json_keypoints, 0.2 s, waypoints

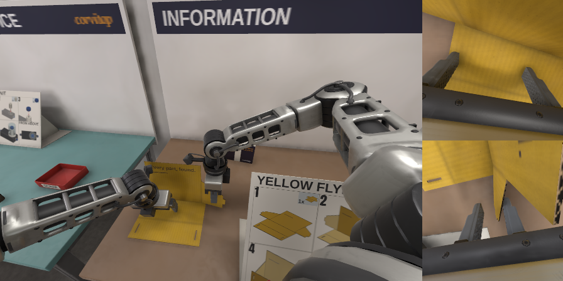R 378 -242 73, 0 0 -100, 76 -64 1, 30. L 473 -78 16, 26 -19 -95, -59 -81 0, 100. Base. Camera 111 -49 515, 69 -46 -56, -56 -83 0
{"right": {"points": [377.6, -242.0, 192.9, 358.9, -226.1, 72.7, 397.4, -258.6, 73.0]}, "left": {"points": [442.7, -55.1, 129.8, 438.3, -126.0, 16.1, 508.5, -29.1, 15.9]}, "base": [0.0, 0.0, 0.000]}

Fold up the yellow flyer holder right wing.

{"right": {"points": [384.1, -252.5, 189.9, 375.4, -245.2, 70.0, 390.6, -258.1, 69.7]}, "left": {"points": [444.5, -52.9, 116.3, 439.9, -123.3, 2.2, 508.8, -25.1, 1.9]}}
